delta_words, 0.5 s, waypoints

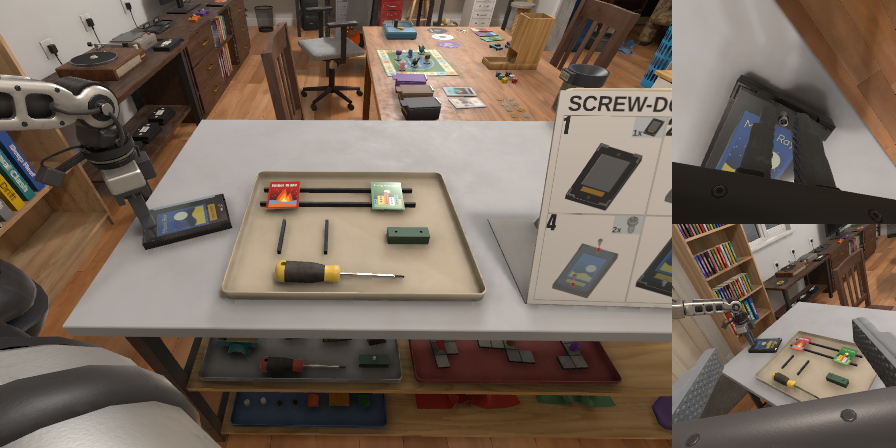R 277 -8 133, -66 15 74, 75 5 66, 110. L -342 397 444, 0 100 0, -60 0 80, 16. Base. Head 34 43. Camera 432, 0 68 73, 100 0 0

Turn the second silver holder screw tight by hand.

R right 0 L right 0 ccw 12 close 16 B500500500 E500500
